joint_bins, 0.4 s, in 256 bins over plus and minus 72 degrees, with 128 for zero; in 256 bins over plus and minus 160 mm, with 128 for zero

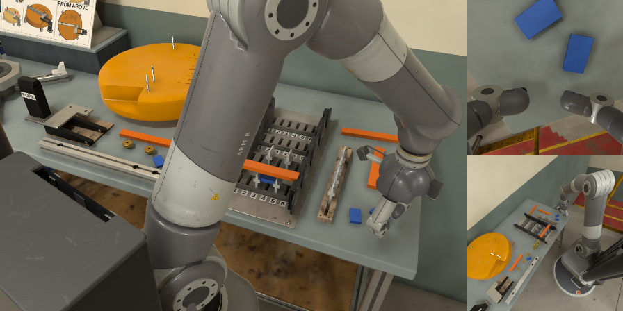R joints 23 14 -4 117 -13 55 -32, 474 -206 38, 3 -1 -100, 98 -19 3, 29, tips 0 -27 158, 30 125 157, 0 25 160, -30 125 157. Torso joints 654. Base. Camera -173 -279 672, 62 47 -63, 60 -80 0

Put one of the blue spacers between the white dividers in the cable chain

121 134 129 120 127 131 146 47 128 128 128 128 128 128 128 128 128 128 128 128 128 128 128 128
